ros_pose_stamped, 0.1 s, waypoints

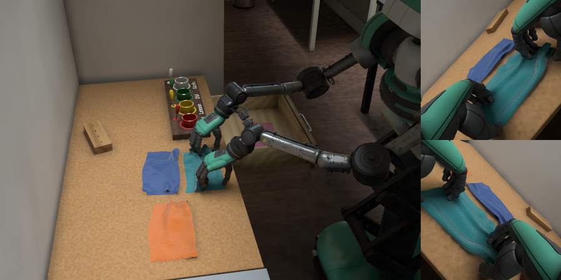R 688 -106 816, 5 1 -100, 96 27 5, 38, tips 15 18 124, 21 70 126, 4 71 126, -13 71 122, -27 73 109. L 683 57 816, 4 -1 -100, -97 26 -4, 41, tips 15 -19 124, 21 -75 125, 4 -75 125, -13 -76 122, -28 -78 109. Base. Camera 841 1223 1763, -10 -82 -56, -99 13 -1
right_pose: {position: {x: 0.6885, y: -0.1058, z: 0.8160}, orientation: {x: 0.606, y: 0.795, z: 0.018, w: 0.015}}
right_gripper: {position: 0.0376}
right_thumb: {thumb_x: 0.0147, thumb_y: 0.0179, thumb_z: 0.1245}
right_index: {index_x: 0.0210, index_y: 0.0702, index_z: 0.1257}
right_middle: {middle_x: 0.0038, middle_y: 0.0708, middle_z: 0.1255}
right_ring: {ring_x: -0.0126, ring_y: 0.0712, ring_z: 0.1219}
right_little: {little_x: -0.0271, little_y: 0.0734, little_z: 0.1093}
left_pose: {position: {x: 0.6825, y: 0.0573, z: 0.8158}, orientation: {x: -0.610, y: 0.792, z: -0.016, w: 0.010}}
left_gripper: {position: 0.0411}
left_thumb: {thumb_x: 0.0153, thumb_y: -0.0190, thumb_z: 0.1241}
left_index: {index_x: 0.0210, index_y: -0.0750, index_z: 0.1254}
left_middle: {middle_x: 0.0041, middle_y: -0.0753, middle_z: 0.1252}
left_ring: {ring_x: -0.0126, ring_y: -0.0763, ring_z: 0.1220}
left_little: {little_x: -0.0278, little_y: -0.0784, little_z: 0.1094}
base: {forward: 0.0000, left: 0.0000, turn_left: 0.000}

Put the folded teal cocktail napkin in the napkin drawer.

right_pose: {position: {x: 0.6865, y: -0.1074, z: 0.8122}, orientation: {x: 0.606, y: 0.796, z: 0.004, w: 0.005}}
right_gripper: {position: 0.0274}
right_thumb: {thumb_x: 0.0147, thumb_y: 0.0231, thumb_z: 0.1245}
right_index: {index_x: 0.0210, index_y: 0.0641, index_z: 0.1257}
right_middle: {middle_x: 0.0038, middle_y: 0.0652, middle_z: 0.1256}
right_ring: {ring_x: -0.0126, ring_y: 0.0651, ring_z: 0.1219}
right_little: {little_x: -0.0272, little_y: 0.0688, little_z: 0.1093}
left_pose: {position: {x: 0.6788, y: 0.0578, z: 0.8101}, orientation: {x: -0.610, y: 0.793, z: -0.001, w: -0.002}}
left_gripper: {position: 0.0334}
left_thumb: {thumb_x: 0.0148, thumb_y: -0.0215, thumb_z: 0.1244}
left_index: {index_x: 0.0210, index_y: -0.0704, index_z: 0.1259}
left_middle: {middle_x: 0.0041, middle_y: -0.0702, middle_z: 0.1256}
left_ring: {ring_x: -0.0126, ring_y: -0.0702, ring_z: 0.1220}
left_little: {little_x: -0.0278, little_y: -0.0744, little_z: 0.1094}
base: {forward: -0.0003, left: -0.0005, turn_left: 0.000}
